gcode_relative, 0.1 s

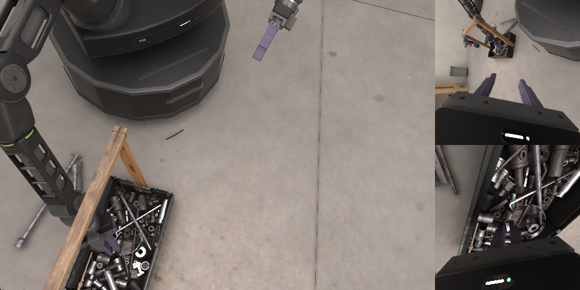R 585 -426 49, 44 10 -89, 12 98 17, 13. L 378 183 365, 35 -71 -61, -37 50 -79, 60. Camera 794 -324 1178, -27 29 -92, 54 84 11

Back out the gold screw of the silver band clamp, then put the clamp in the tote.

T1 G91 G1 X-0.5 Y-0.2 Z-0.4 A0.1 B0.1 C0.0 S26.0
